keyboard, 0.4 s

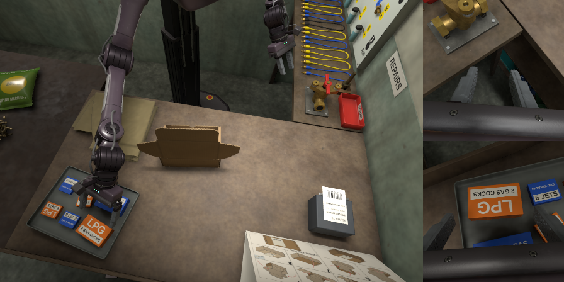R -335 774 161, -32 76 -57, -88 0 48, 110. L 340 722 754, 40 79 -47, -76 0 -65, 44. Base. Camera 857, 3 87 48, 100 -3 0

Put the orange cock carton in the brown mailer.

R> f3 s1
